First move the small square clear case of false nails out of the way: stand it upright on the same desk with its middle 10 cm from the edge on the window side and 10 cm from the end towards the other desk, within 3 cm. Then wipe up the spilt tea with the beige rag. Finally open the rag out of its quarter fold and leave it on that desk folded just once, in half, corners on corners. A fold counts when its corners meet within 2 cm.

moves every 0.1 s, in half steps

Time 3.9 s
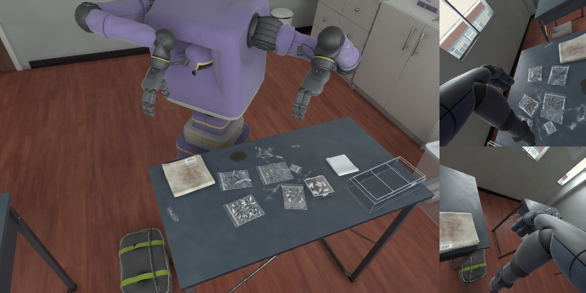C545 R449651453500600500454500411083t517489604i526592607m507592607e391601506 L566639435500600501545499589083t517511604i526408607m507408607e619636500

R499498502 L498496503
Lt500502499i500498499m500498499
R499498504 Lt500508497i500492496m500492496
L501498503t499514492i500485491m500485491
Lt498516489i500483489m500484489
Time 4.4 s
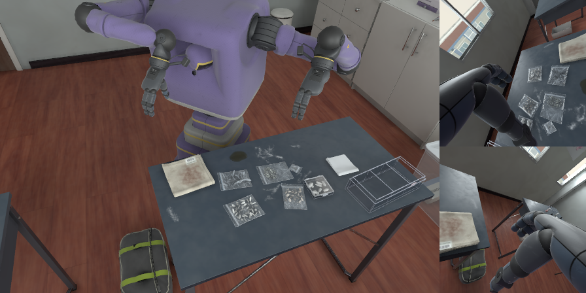C545 R449652453500600500454500411083t517489604i526592607m507592607e391601506 L566639435500600501545499589083t516520600i526398601m507398601e619636500

Lt499513489i500486489
Lm500492493
Lt500504496
Lt501502498
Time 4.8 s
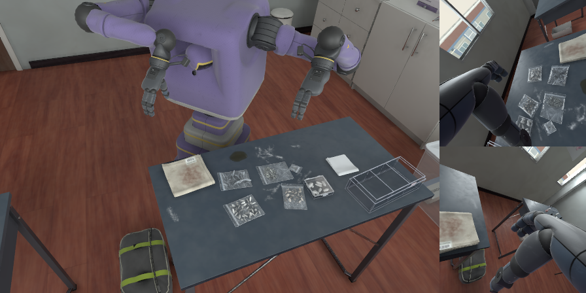C545 R449652453500600500454500411083t517489604i526592607m507592607e391601506 L566639435500600501545499589083t516530591i526388593m507388593e619636500

Lm500499499
R491496506 L503502502500498500500
R479496515 L508510498499492502500t501500500i500501501m500501501
R458496528 L519526493499484504500t500498501i500502501
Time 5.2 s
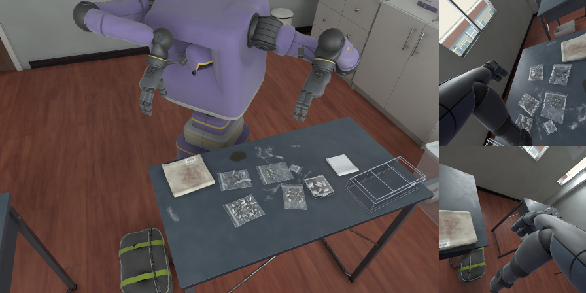C545 R447651454499600500454500411083t517489604i526592607m507592607e389601508 L567641434499600501543500590083t517531591i526387592m507387592e619637501

R436496539 L529542488500478507500t500495503i500504502m500502501
R421496548 L536550485500472507500t500498502i500502501
R413494553 L537554484500470507500t500494505i500506503m500503502
R410494554 L540558483499468509500t500500501i500501501m500500501
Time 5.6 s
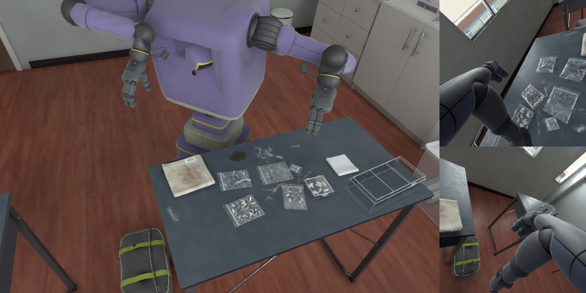C545 R431651464500600500454500411083t517489604i526592607m507592607e375601520 L574652431494600501524501597083t517527593i526390594m507390594e619642509

R413494553 L541560481499468509500t500493505i500507504m500503502
R413494553 L541558481499468509500t500501499i500501501m500499500e494516527
R413496553 L540558483499468509500t500494504i500507504m500503502e493514522
R412496555 L540558483500468507500t500502498i500500501m500499500
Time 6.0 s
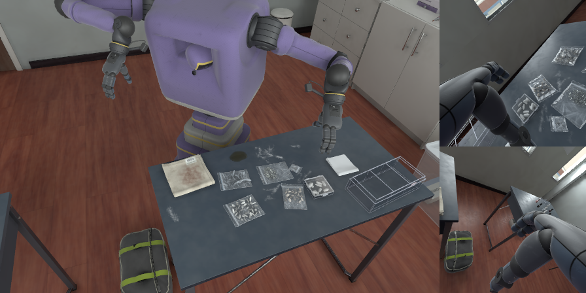C545 R410650476500600500454500411083t517489604i526592607m507592607e361603540 L584667426486599498497502600083t517523597i526394596m507394596e617646516

R410494554 L541556481500468507500t500495503i500506503m500502501
R414494551 L540556483499470509500t500502499i500500501m500499500
R418496549 L539554485499470509500t500495503i500506502m500502501
R433496540 L532544487498476506500t500502499i500501501m500499500
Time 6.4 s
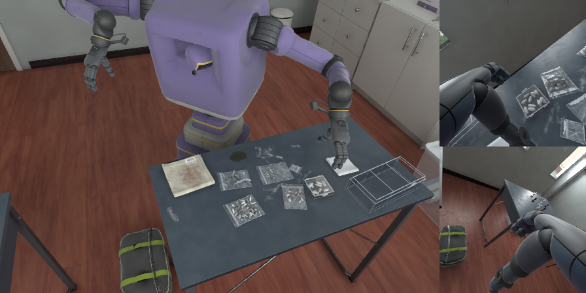C545 R392650487500600500454500411083t517489604i526592607m507592607e354607564 L593680422481598494475501597083t517521598i526396598m507396598e615651518

R454496530 L521528490501484503500t500504498i500498500m500498500
R475498517 L510516495501490503500i500497499m500497499
hold
L501498503
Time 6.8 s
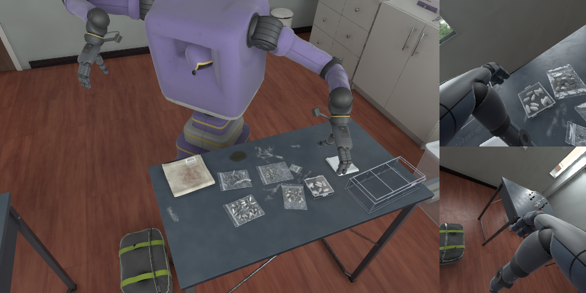C545 R388650490500600500454500411083t517489604i526592607m507592607e353609573 L595683421480598493469500595083t517525596i526393597m507393597e614653518

L501496503
hold
R501496503
hold
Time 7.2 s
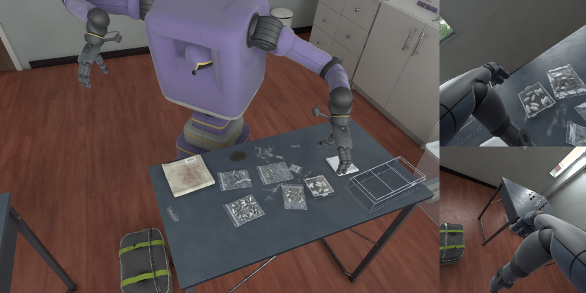C545 R388649490500600500454500411083t517489604i526592607m507592607e353609572 L595683421480598493469500595083t517526595i526393597m507393597e614653518

L502494504
hold
hold
L499498502t500499500i500501501m500501501
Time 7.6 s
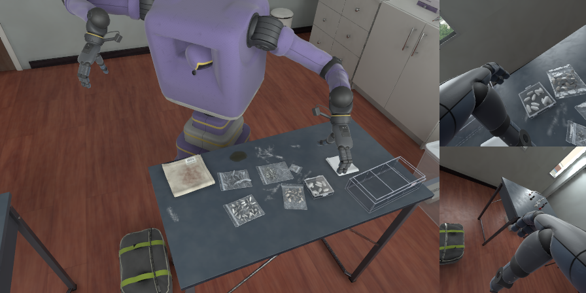C545 R388649490500600500454500411083t517489604i526592607m507592607e353609572 L595682421480598494469500595083t517526595i526393597m507393597e614653518

L494506494t500498501i500502501
L490516482500502500500t500495503i500504502m500502501
L484530466t500496503i500504503m500504503
L477542454498504499500t500499500i500502501m500501501
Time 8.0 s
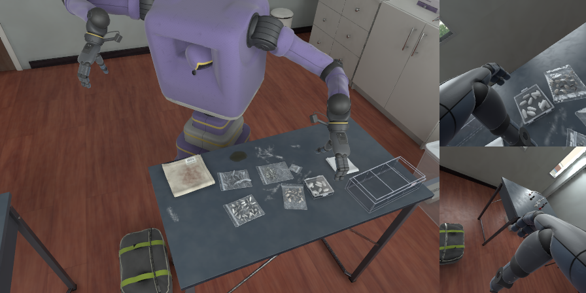C545 R388649490500600500454500411083t517489604i526592607m507592607e353609572 L592688415480598494470500595083t517522598i526396599m507396599e614654514

L478550457t500498501i500504502m500502501e499500454
L483550467500502500500i500505503m500505503
L490546482t500499501
L495542492t500499501
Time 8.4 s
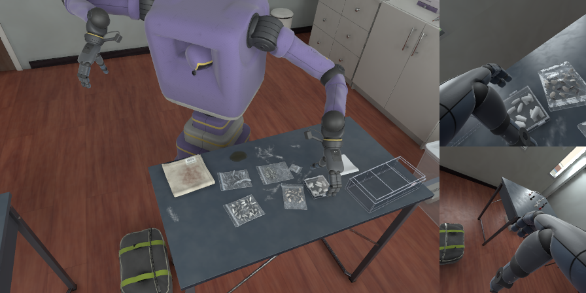C545 R388649490500600500454500411083t517489604i526592607m507592607e353609572 L589699409480598494472500596083t517521599i526401602m507401602e613654506

L499530502t500498501i500501501m500501501
L499518502m500499500
Lt500497501i500503501m500501500
Lt500499501i500500501m500500501
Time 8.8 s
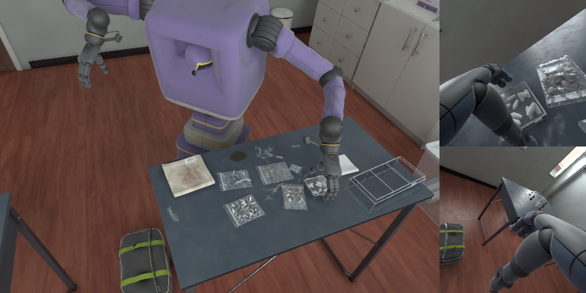C545 R388649490500600500454500411083t517489604i526592607m507592607e353609572 L589703409480598494472500596083t517518600i526402603m507402603e612656506

Lt500498501i500503501m500501500
L501498503t500501500i500499500m500499500
hold
L501502503t500501500
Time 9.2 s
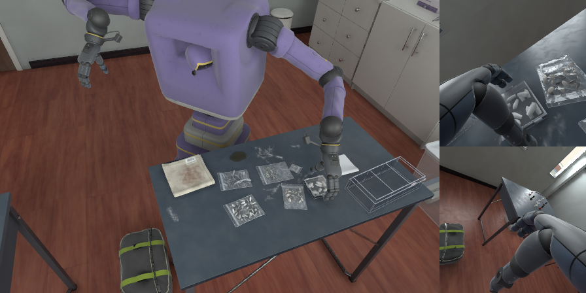C545 R388649490500600500454500411083t517489604i526592607m507592607e353609572 L589703409480598494472500596083t517518600i526402603m507402603e612656506

L501506503
L501508503
L499508502
L500508500
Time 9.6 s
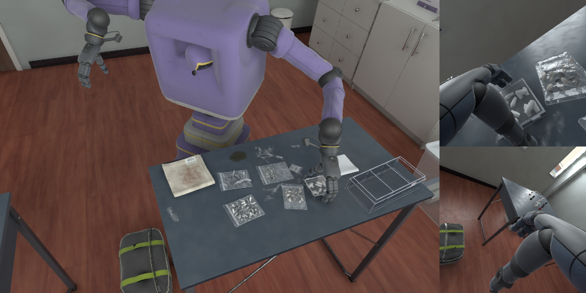C545 R388649490500600500454500411083t517489604i526592607m507592607e353609572 L589706409480598494472500596083t517518601i526401603m507401603e611657506

L502508501
L502510501
L501510503
L501496503
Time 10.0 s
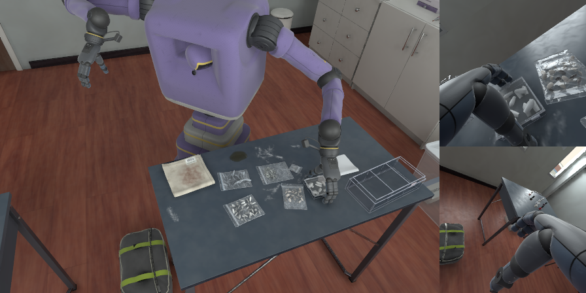C545 R388649490500600500454500411083t517489604i526592607m507592607e353609572 L589707409481598493472501596083t517518601i526401603m507401603e611658506

hold
hold
hold
hold
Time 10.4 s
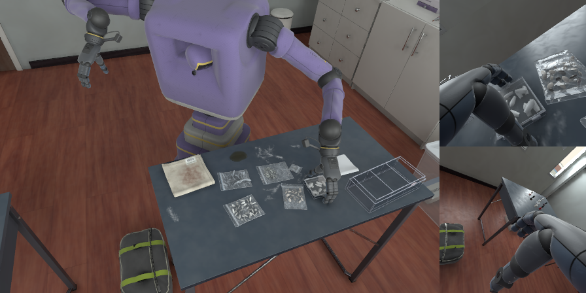C545 R388649490500600500454500411083t517489604i526592607m507592607e353609572 L589707409480598494471500596083t517518601i526401603m507401603e611658506

hold
L501492503t500499500i500502500m500501500
L501488503t500495502i500504501m500503501
L499490502t500491503i500507502m500504501
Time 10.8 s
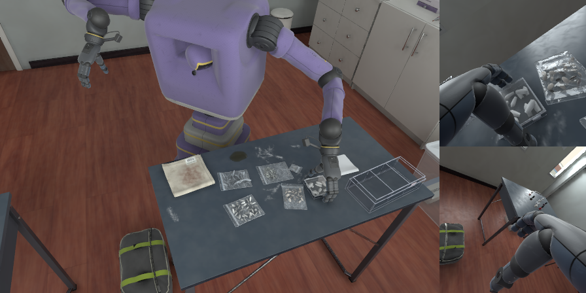C545 R388649490500600500454500411083t517489604i526592607m507592607e353609572 L589706409480598494472500596083t517516601i526403603m507403603e611657506

Lt500489503i500509502m500504501
Lt500495503i500508503m500508503
Lt500496503i500508503m500508503
Lt500496502i500507502m500507502
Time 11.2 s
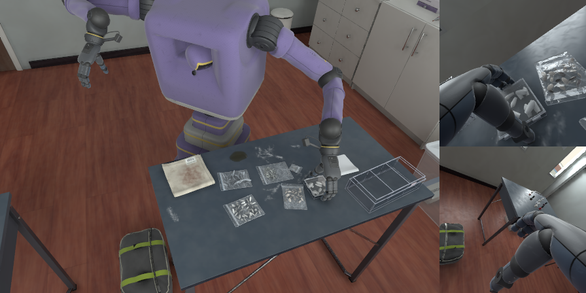C545 R388649490500600500454500411083t517489604i526592607m507592607e353609572 L589706409480598494472500596081t517508605i526412606m507412606e611657506

Lt500492501i500514501m500514501
Lt500497501i500501500
Lt500495501i500502500m500500501
Lt501487503i500502501m500499501
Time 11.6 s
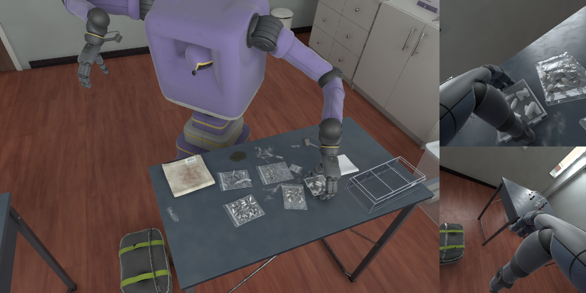C545 R388649490500600500454500411083t517489604i526592607m507592607e353609572 L589705409480598494472500596077t516508605i526415607m507415607e611657506

Lt501482503i500505500m500501500
Li500508500m500503500
Lt500487502i500510500m500505500
Lm500506501
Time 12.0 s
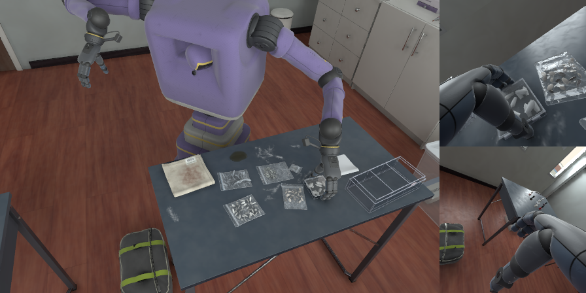C545 R388649490500600500454500411083t517489604i526592607m507592607e353609572 L589705409480598494472500596075t517504606i526414606m507414606e611657506

hold
L501496503
L499486502
L496474499
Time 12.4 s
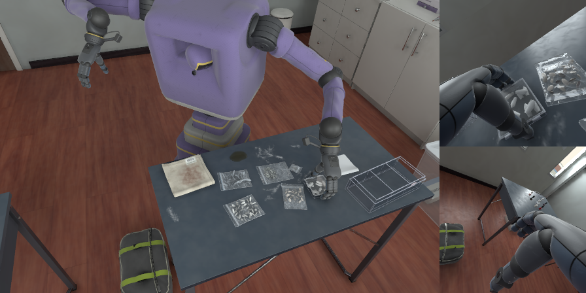C545 R388649490500600500454500411083t517489604i526592607m507592607e353609572 L589704409480598494471500596075t517504606i526414606m507414606e611657506

L486456496
L475446491
L455454478
L435470465
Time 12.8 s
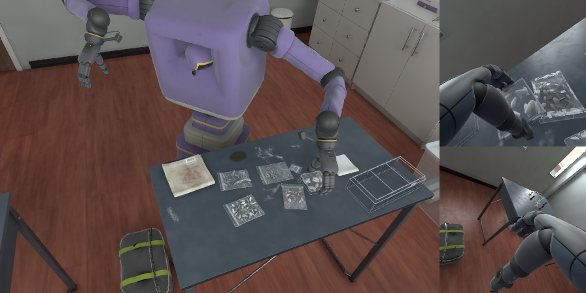C545 R388649490500600500454500411083t517489604i526592607m507592607e353609572 L583696406480598494472500596075t517504606i526414606m507414606e612655502

L419482456500498500500
L412490452
L414492453498498499500
L419492456
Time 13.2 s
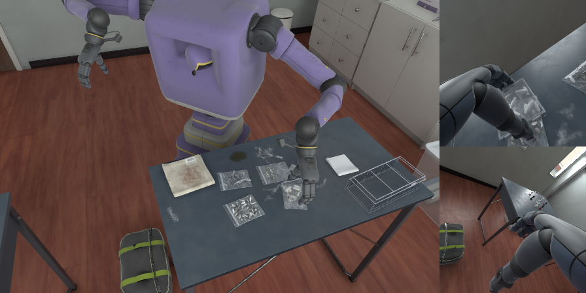C545 R388649490500600500454500411083t517489604i526592607m507592607e353609572 L562694394481598494470500595075t517504606i526414606m507414606e607654485

L419494456499498502500
L414494453499498502500
L409492450500498500500
L407492449
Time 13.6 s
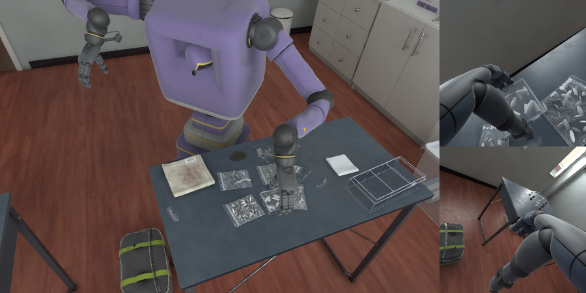C545 R388649490500600500454500411083t517489604i526592607m507592607e353609572 L543693384481598494469500595075t517504606i526414606m507414606e593660470

L404492449497498501500
L404490449
L406490450499498502500
L407492449
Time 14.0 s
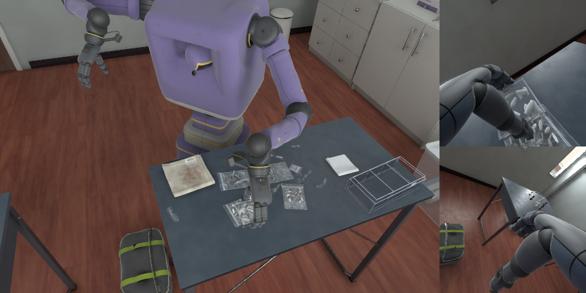C545 R388649490500600500454500411083t517489604i526592607m507592607e353609572 L522692373481598494468500595075t517504606i526414606m507414606e572664458

L407494449498498499500
L407492449498498499500
L412498452499498502500
L423508457499498502500
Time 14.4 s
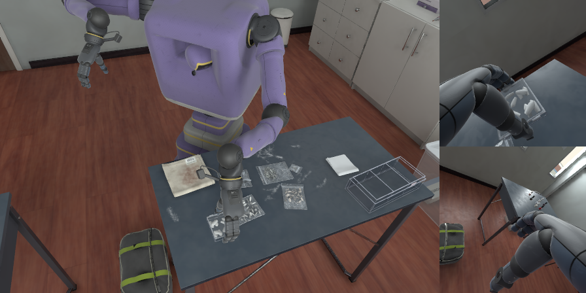C545 R388649490500600500454500411083t517489604i526592607m507592607e353609573 L504692363481598493467500594075t517504606i526414606m507414606e550661449

L438522467
L454534475
L472536484
L484526492
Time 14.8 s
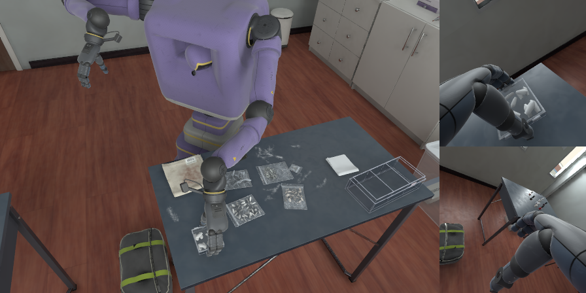C545 R388649490500600500454500411083t517489604i526592607m507592607e353609573 L492700357481598493466500594075t517504606i526414606m507414606e535656446

L492514497
hold
hold
hold
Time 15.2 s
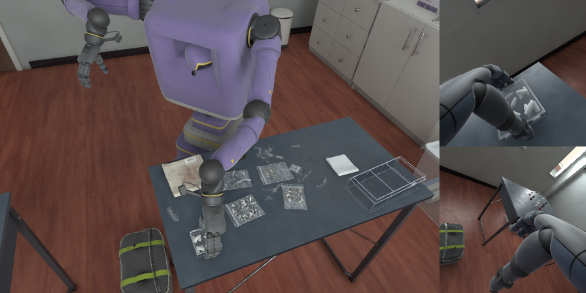C545 R388649490500600500454500411083t517489604i526592607m507592607e353609573 L492701356481598493466501594075t517504606i526414606m507414606e533655446

hold
hold
hold
hold
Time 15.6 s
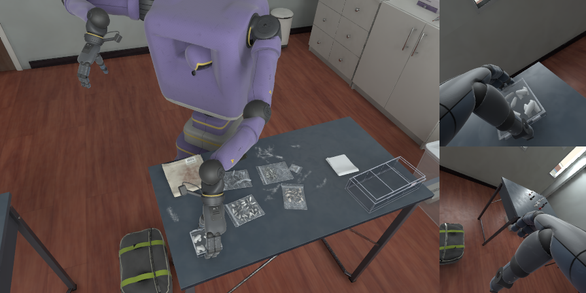C545 R388649490500600500454500411083t517489604i526592607m507592607e353609573 L492701356481598493466500594075t517504606i526414606m507414606e533655446

hold
L504498505
L503502507t500489502i500510501
L501506506
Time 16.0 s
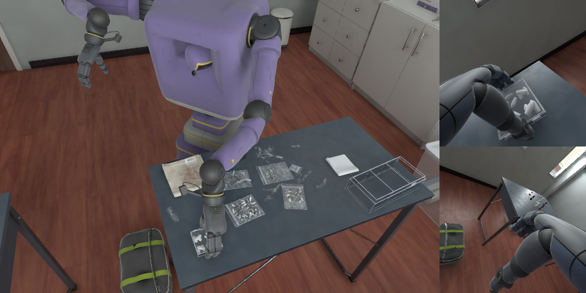C545 R388649490500600500454500411083t517489604i526592607m507592607e353609573 L492702357481598493466500594075t517505606i526414606m507414606e534656447

L499506504
L500506507
L501506506
L502508504
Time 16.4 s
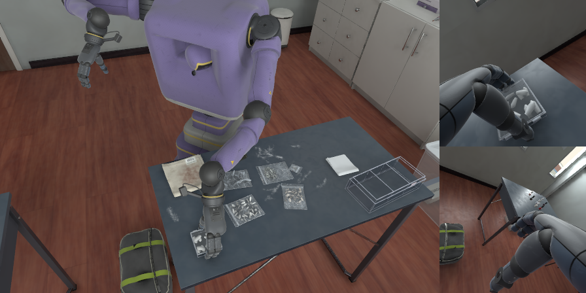C545 R388649490500600500454500411083t517489604i526592607m507592607e353609573 L492704357481598493466500594075t516506606i526415607m507415607e534656447

L501508503
L501508503
L502508501
L503508502
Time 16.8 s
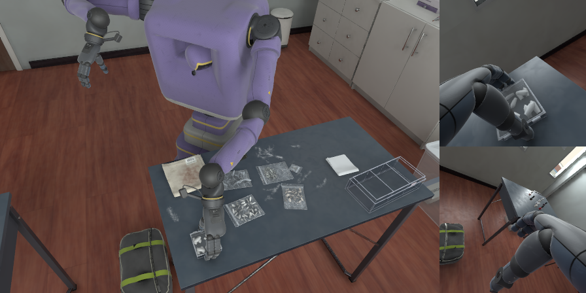C545 R388649490500600500454500411083t517489604i526592607m507592607e353609573 L491706357481598493466501594076t516506606i526415607m507415607e533656447

L502496504
hold
hold
hold
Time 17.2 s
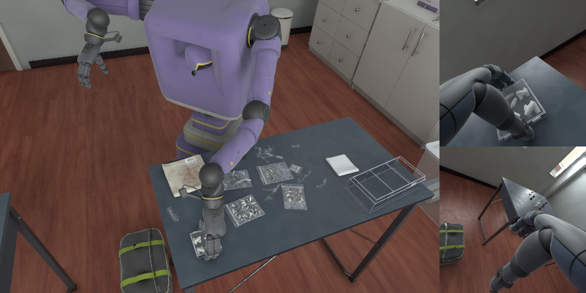C545 R388650490500600500454500411083t517489604i526592607m507592607e353609572 L491706357481598493466500594076t516506606i526415607m507415607e533656447

hold
hold
Lt500494501i500504500m500502500
Lt500499500i500499500m500499500
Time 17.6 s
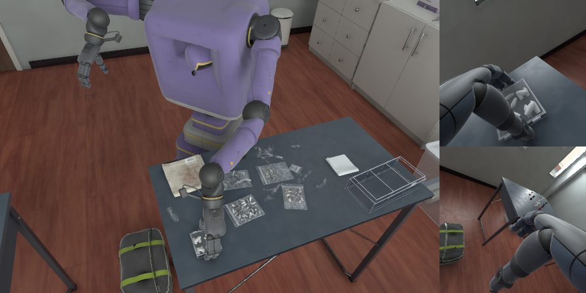C545 R388649490500600500454500411083t517489604i526592607m507592607e353609573 L491706357481598493466500594076t516506606i526414607m507414607e533657447

Lt500502499i500498500m500498500
L503496502t500504499i500496500m500496500
Lt500508497i500491498m500491498
Lt500508497
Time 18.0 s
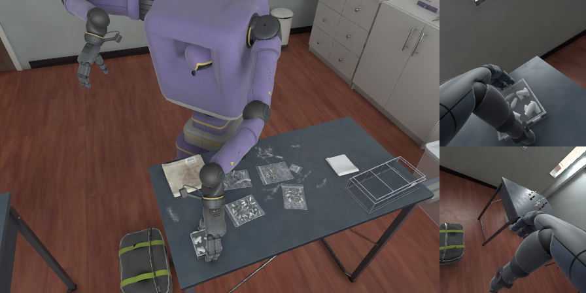C545 R388649490500600500454500411083t517489604i526592607m507592607e353609573 L492706357481598493466500594083t516510604i526410606m507410606e533657447

Lt500505498
Lt500502499i500498499m500498499
hold
hold
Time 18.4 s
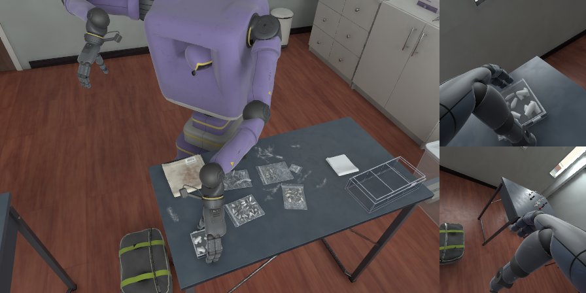C545 R388649490500600500454500411083t517489604i526592607m507592607e353609573 L492706357481598493466500594083t516515602i526404604m507404604e533657447

L501484503
L501470506t500499500i500501500m500501500
L499454516
L495446530t500497502i500503502m500503502
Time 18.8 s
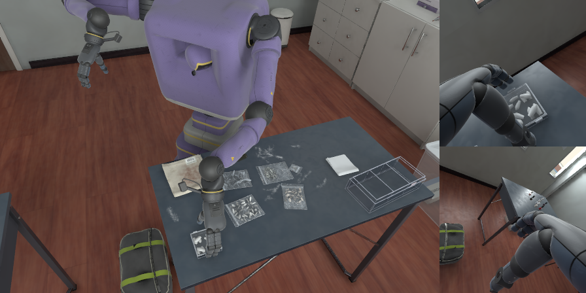C545 R388649490500600500454500411083t517489604i526592607m507592607e353609573 L491699359481598493466501594083t516514602i526405604m507405604e535657447

L488450554t500498501i500501500m500500501
L484460576t500494502i500504501m500501500
L482472582501506498500t500498501i500501500m500499500
L485480574499514497500t500497501i500503501m500501501
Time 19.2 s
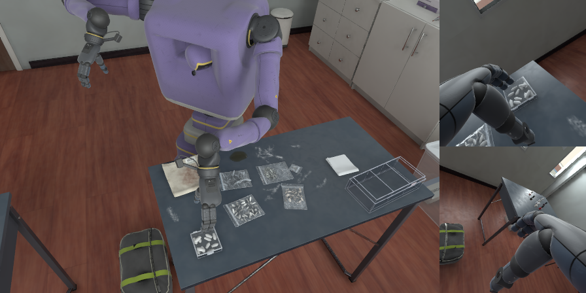C545 R388649490500600500454500411083t517489604i526592607m507592607e353609573 L488691374481598493469501595083t516510604i526407605m507407605e542664451

L488488562499522494500t500499501m500503501
L493492548499530494500t500497501i500509501m500509501
L493494541501534496500t500495501i500505501m500505501e533504505
L494494539499534494500t500493501i500506500m500506500e532500502
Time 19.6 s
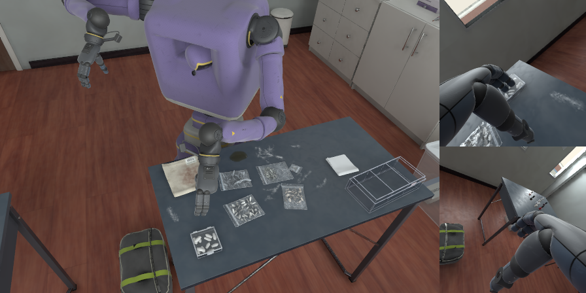C545 R388649490500600500454500411083t517489604i526592607m507592607e353609573 L486690384484599496491503600077t516506605i526413607m507413607e549668454

L494496539499534494500i500505500m500505500
L494496539499534494500t500495500
L494494539499534494500t500496500i500505500m500505500
L494494539499534494500t500498500i500502500m500501500
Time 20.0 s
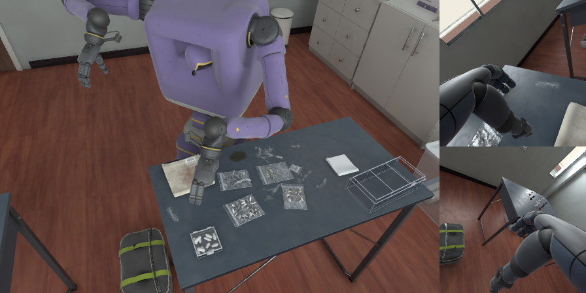C545 R388649490500600500454500411083t517489604i526592607m507592607e353609573 L485689392487599498517504599065t517500606i526419607m507419607e556668456

L494494539499534494500t500494501i500505500m500503500
L494494539500534493500t500496500i500505500m500505500
L494494539500534493500
L494494539499534494500i500505500m500505500
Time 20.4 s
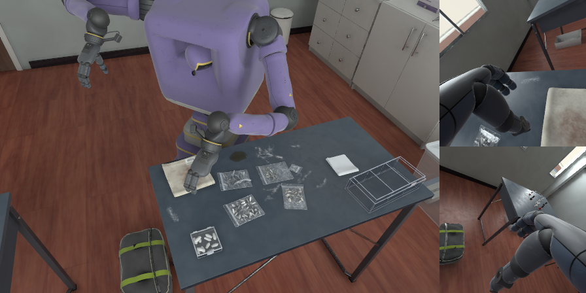C545 R388649490500600500454500411083t517489604i526592607m507592607e353609573 L483689401492600500541503591057t517496606i526423607m507423607e560667456

L493494541499534494500t500498500i500505500m500505500
L493494541499534494500t500497500i500505500m500505500
L494496539499534494500i500505500m500505500
L494496539499534494500t500492500i500505500m500505500
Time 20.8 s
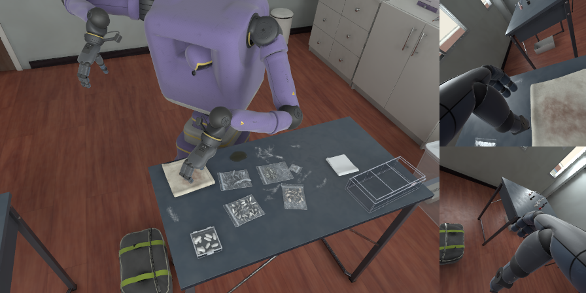C545 R388649490500600500454500411083t517489604i526592607m507592607e353609572 L482688409496600500563502577049t517493606i526429607m507429607e564666456

L495494537499532494500t500497500i500505500m500505500
L494494534499530494500t500497500i500504500m500504500
L495494526499524497500t500497500
L498496518499514497500
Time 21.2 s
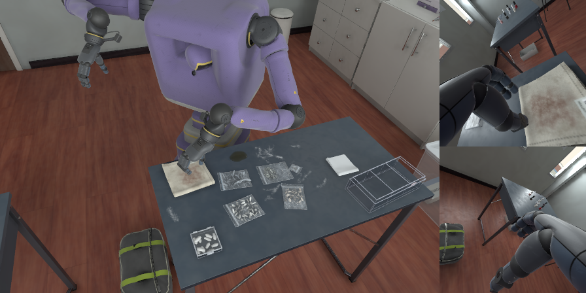C545 R388649490500600500454500411083t517489604i526592607m507592607e353609572 L480687415499600500577501563040t517489606i526433607m507433607e566665456

L501496510499506497500t500500499i500501500
L499496504500502500500t500496499i500504499m500503499
Lt500498500i500502500m500501500
L502498501i500499500
